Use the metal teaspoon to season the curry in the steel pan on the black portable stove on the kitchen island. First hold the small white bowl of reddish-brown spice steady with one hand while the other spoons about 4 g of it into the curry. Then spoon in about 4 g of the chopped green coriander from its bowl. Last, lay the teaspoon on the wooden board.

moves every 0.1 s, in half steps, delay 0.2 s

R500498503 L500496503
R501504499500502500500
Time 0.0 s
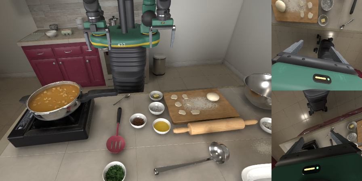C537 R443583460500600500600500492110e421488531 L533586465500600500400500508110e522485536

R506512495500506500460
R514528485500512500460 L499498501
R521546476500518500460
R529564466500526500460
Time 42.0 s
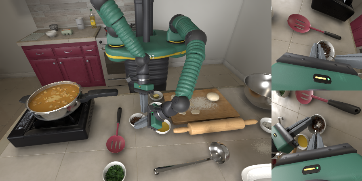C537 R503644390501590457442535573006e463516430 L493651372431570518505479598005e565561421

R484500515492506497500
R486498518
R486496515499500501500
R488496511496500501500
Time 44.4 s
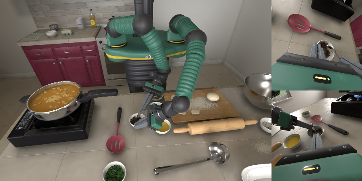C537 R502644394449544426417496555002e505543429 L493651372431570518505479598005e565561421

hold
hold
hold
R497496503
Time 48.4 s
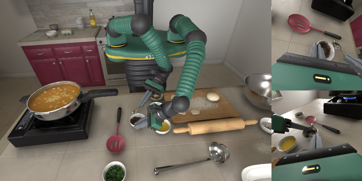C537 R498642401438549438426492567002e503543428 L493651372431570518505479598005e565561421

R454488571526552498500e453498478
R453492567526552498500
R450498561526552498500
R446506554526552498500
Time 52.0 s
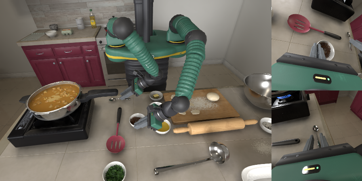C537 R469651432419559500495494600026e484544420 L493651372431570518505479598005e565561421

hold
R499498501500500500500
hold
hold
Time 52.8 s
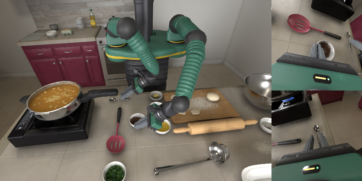C537 R469651432419558493491500600025e488544421 L493651372431570518505479598005e565561421

R496514504
R496518504500498500500
R497514503500498500500
R499506501500498500500
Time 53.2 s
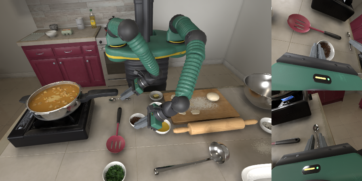C537 R468654432418557492490500600020e489547421 L493651372431570518505479598005e565561421

hold
hold
R500498503500500500480
hold
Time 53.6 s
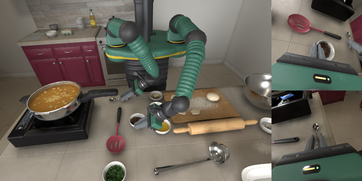C537 R468655432418557491489500599020e490548421 L493651372431570518505479598005e565561421

hold
hold
hold
hold
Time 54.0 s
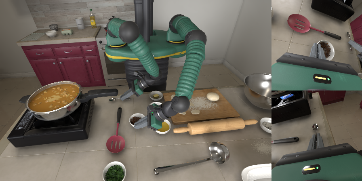C537 R468655432418557491489500599006e490549421 L493651372431570518505479598005e565561421

hold
hold
hold
hold
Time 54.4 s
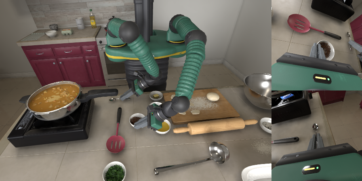C537 R468655432418557491489500599006e490549421 L493651372431570518505479598005e565561421

hold
R499492501500500497500
R499482501500500494500
R501468501500498492500
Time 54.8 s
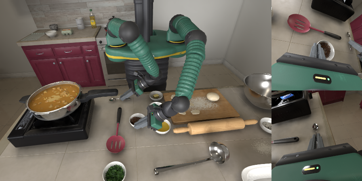C537 R468655432418557491489500599006e490549421 L493651372431570518505479598005e565561421

R507458499502498490500
R517454492505494488500
R532454485508486485500e470444511
R548460476508480485500e478454512
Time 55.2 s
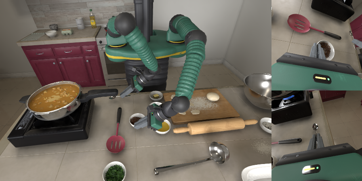C537 R469649432423563490487500599006e486540421 L493651372431570518505479598005e565561421

R560468468509476486500e489464512
R568472462509472486500e495470512
R571474460511470485500
R570476458511468485500
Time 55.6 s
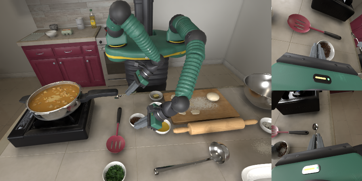C537 R481641426433572483471495596006e482529424 L493651372431570518505479598005e565561421

R566476457511468482500
R558476453512466481500
R546478450514464479500e452476503
R534482445515462475500e430478504
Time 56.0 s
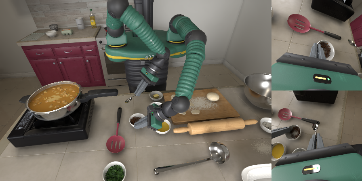C537 R496636416447581476449492586006e480523427 L493651372431570518505479598005e565561421

R524486440517460471500e416480506
R514488441516462472500e416486506
R508488447513466475500e426496505
R505492461509476481500
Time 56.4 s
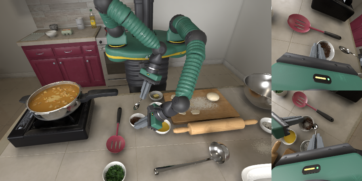C537 R502633405467591475428493569006e467518428 L493651372431570518505479598005e565561421

R503494476506484489500
R502496490503492494500
hold
hold
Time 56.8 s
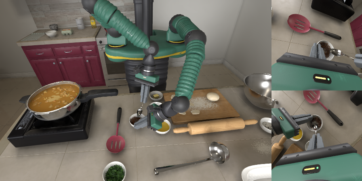C537 R504631395486596478415500553006e454518429 L492651372431570518505479598005e565561421

hold
hold
hold
hold
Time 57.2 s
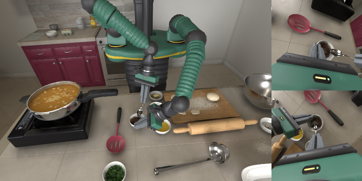C537 R504632395486597478415500553006e454518429 L493651372431570518505479598005e565561421

hold
hold
hold
hold
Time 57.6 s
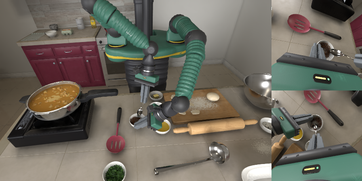C537 R504632395486597478415500553006e454518429 L493651372431570518505479598005e565561421

hold
hold
hold
hold
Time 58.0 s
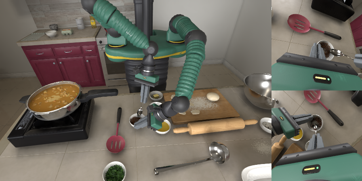C537 R504632395486597478415500553006e454518429 L493651372431570518505479598005e565561421

R504504499497514484500
R507512496494526470500
R504514496493530466500
R503516497493528466500e457510503
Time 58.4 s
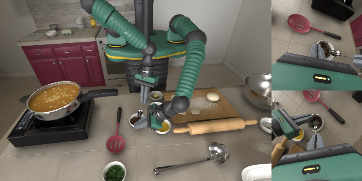C537 R505633395492597477419507559006e452518429 L493651372431570518505479598005e565561421

R503526500496518477500e472520493
R501536501e495528483
R501532501e507526483
R500520500499502501500
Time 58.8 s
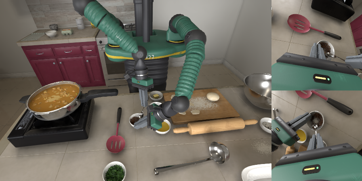C537 R505638394507596474433524570006e445520430 L492651372431570518505479598005e565561421

R494510500490506501500
R487506501483510499500
R482506500480510499500
R483506499482510498500
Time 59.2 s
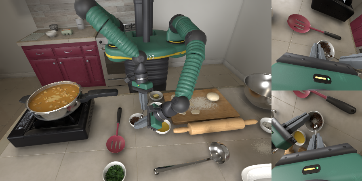C537 R504643394506595469435527571006e446523428 L492651372431570518505479598005e565561421

R483506499483508499500
R483504499484506501500
R486502499487504501500
R490500501492504500500
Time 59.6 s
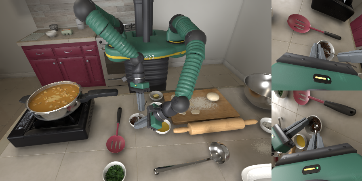C537 R500645393505590456440538571006e445525427 L492651372431570518505479598005e565561421

R490496501496502501500
R490496501497500503500
R490494501496500504500
R491494502496500504500
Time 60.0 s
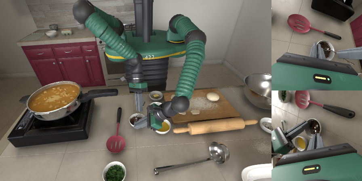C537 R498645393503587451441541570006e444527426 L492651372431570518505479598005e565561421

R493494501495498510500
R494496503493494517500
R498500504493490528500
R501502507494488538500
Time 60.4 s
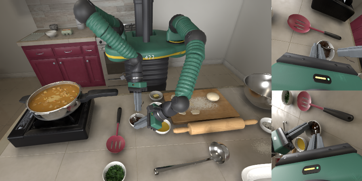C537 R496644393500585448438541567006e445527426 L492651372431570518505479598005e565561421

R504506507495486548500e593524478
R505510509493484555500
R505512509491486556500
R508510509489490553500
